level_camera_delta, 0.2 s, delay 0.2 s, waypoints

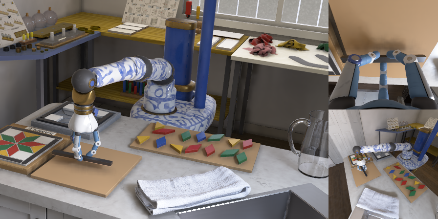R -211 735 1444, 0 100 0, 69 0 -72, 21, tips 0 -18 146, 16 8 146, -17 10 147. Base. Camera 789, 3 36 93, 100 -7 0

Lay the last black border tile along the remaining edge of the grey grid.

R500492500500501501486t500505498i493499497m508495497 B500500500
